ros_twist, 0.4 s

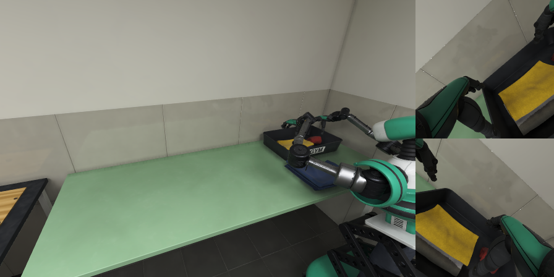R 684 -135 202, 25 3 -97, 96 9 26, 96, tips 15 -12 123, 21 106 124, 4 106 125, -12 107 122, -28 104 103. L 688 94 205, 26 -3 -96, -96 10 -26, 96, tips 15 12 123, 21 -102 125, 4 -106 125, -12 -107 121, -28 -103 103. Base. Camera -280 1081 774, 84 -31 -45, -35 -94 1

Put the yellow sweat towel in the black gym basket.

right_twist: {linear: {x: -0.114, y: 0.014, z: 0.029}, angular: {x: 0.02, y: -0.14, z: 0.02}}
right_gripper: {position: 0.096}
right_thumb: {thumb_x: 0.000, thumb_y: 0.000, thumb_z: 0.000}
right_index: {index_x: 0.000, index_y: 0.000, index_z: 0.000}
right_middle: {middle_x: 0.000, middle_y: 0.000, middle_z: 0.000}
right_ring: {ring_x: 0.000, ring_y: 0.000, ring_z: 0.000}
right_little: {little_x: 0.000, little_y: 0.000, little_z: 0.000}
left_twist: {linear: {x: -0.114, y: 0.034, z: 0.028}, angular: {x: 0.00, y: -0.14, z: -0.05}}
left_gripper: {position: 0.096}
left_thumb: {thumb_x: 0.000, thumb_y: 0.000, thumb_z: 0.000}
left_index: {index_x: 0.000, index_y: 0.000, index_z: 0.000}
left_middle: {middle_x: 0.000, middle_y: 0.000, middle_z: 0.000}
left_ring: {ring_x: 0.000, ring_y: 0.000, ring_z: 0.000}
left_little: {little_x: 0.000, little_y: 0.000, little_z: 0.000}
cmd_vel: {linear: {x: 0.000, y: 0.000}, angular: {z: 0.000}}
